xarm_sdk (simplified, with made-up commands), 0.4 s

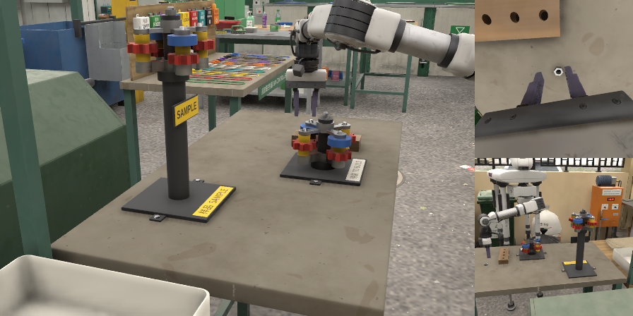R 628 -395 919, -1 1 -100, 99 -13 -1, 39. Base. Camera 794 1013 1265, 2 -94 -33, -100 -2 0
arm.set_servo_cartesian([628.4, -395.0, 918.9, -179.2, -0.3, 82.5])
arm.set_gripper_position(299)
base.move(0.0, 0.0, 0.0)

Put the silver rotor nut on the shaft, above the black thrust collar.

arm.set_servo_cartesian([629.4, -418.7, 886.6, -179.6, -0.2, 94.8])
base.move(-0.2, 0.1, 0.0)
